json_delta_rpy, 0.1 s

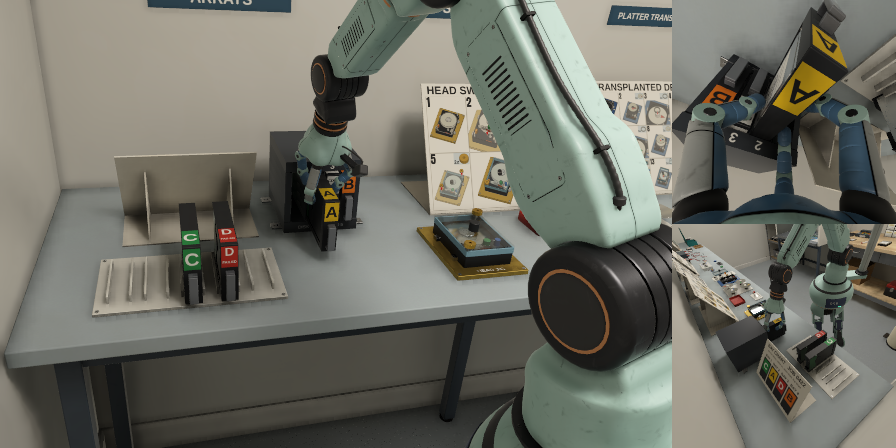R 421 -448 120, 20 -29 -94, 85 53 1, 45, tips 0 -32 146, 25 16 146, -25 15 146. Camera 111 519 560, 24 -86 -45, -95 -30 7

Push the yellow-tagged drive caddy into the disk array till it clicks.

{"arm": {"position": {"x": -5.6, "y": 6.7, "z": 10.0}, "grip": 0.24, "thumb": {"thumb_x": 0.0, "thumb_y": 4.8, "thumb_z": 0.2}, "index": {"index_x": -4.4, "index_y": -3.0, "index_z": 0.4}, "middle": {"middle_x": 4.8, "middle_y": -3.0, "middle_z": 0.4}}}
